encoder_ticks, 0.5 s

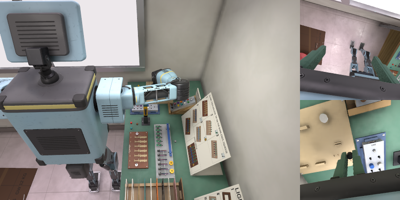R joints 84 82 -103 105 -100 63 -64, 341 -488 81, 1 0 -100, -100 1 -1, 13. L joints -18 146 38 97 137 -83 36, 418 261 475, 0 0 -100, 0 -100 0, 110. Torso joints 513. Base. Camera -574 -401 1146, 63 -2 -77, -3 -100 0
3004,2982,871,3242,905,2768,1321,13,1846,3705,2484,3155,3611,1109,2456,110,513,0,0,2048

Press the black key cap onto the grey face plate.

3028,2950,800,3466,774,2791,1606,0,1849,3704,2485,3155,3611,1108,2456,110,512,0,0,2048
